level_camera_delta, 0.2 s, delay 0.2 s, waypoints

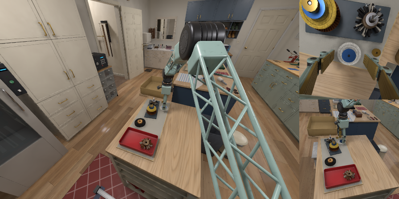R 154 654 804, 0 100 1, 19 -1 98, 100. Camera 719, 0 59 81, 100 0 0

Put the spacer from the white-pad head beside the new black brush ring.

R467431521499500500460
